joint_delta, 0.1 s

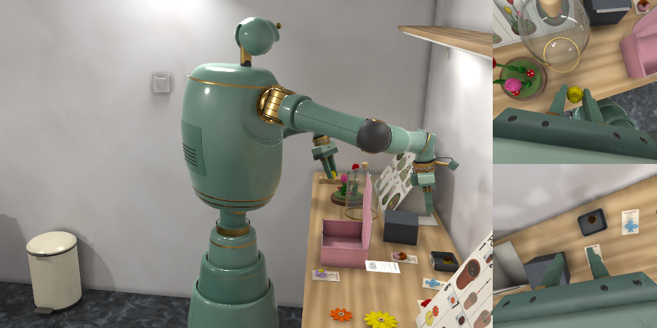R joints 72 76 -82 97 96 -86 94, 450 -491 168, 14 -15 -98, -70 -72 1, 44. L joints 53 12 -69 106 78 -104 46, 394 -66 157, 16 -36 -92, -91 -41 0, 29. Torso joints 378. Base. Camera -754 -1519 765, 45 84 -30, 88 -47 0

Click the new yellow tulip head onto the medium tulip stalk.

R535477511554552413564500 L540545543470587507377495 B500500500
